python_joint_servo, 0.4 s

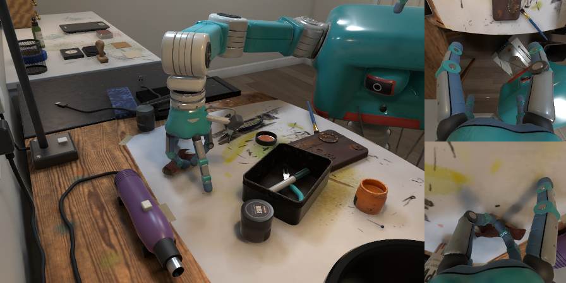R joints 100 62 -75 46 -84 97 -125, 635 -450 8, 0 0 -100, 65 -76 0, 0, tips 0 -7 118, 84 0 118, 0 6 118, -85 0 117. L joints 147 23 -77 52 -52 112 -20, 417 -38 277, 0 0 -100, 0 -100 0, 126, tips 0 73 123, 73 0 123, 0 -73 123, -73 0 123. Torso joints 167. Camera 1125 -276 369, -83 -22 -52, -26 96 1
right.servo_j([1.748, 1.079, -1.315, 0.794, -1.460, 1.684, -2.176])
right.gripper.move(0.000)
right.move_thumb(0.000, -0.007, 0.118)
right.move_index(0.084, 0.000, 0.118)
right.move_middle(0.000, 0.006, 0.118)
right.move_ring(-0.085, 0.000, 0.117)
left.servo_j([2.572, 0.405, -1.339, 0.906, -0.906, 1.963, -0.352])
left.gripper.move(0.126)
left.move_thumb(0.000, 0.073, 0.123)
left.move_index(0.073, 0.000, 0.123)
left.move_middle(0.000, -0.073, 0.123)
left.move_ring(-0.073, 0.000, 0.123)
torso.move(0.167)

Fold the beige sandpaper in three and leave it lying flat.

right.servo_j([1.746, 1.076, -1.316, 0.788, -1.462, 1.682, -2.179])
right.gripper.move(0.016)
right.move_thumb(0.000, -0.016, 0.124)
right.move_index(0.095, 0.000, 0.109)
right.move_middle(0.000, 0.015, 0.124)
right.move_ring(-0.096, 0.000, 0.109)
left.servo_j([2.572, 0.401, -1.340, 0.899, -0.907, 1.964, -0.355])
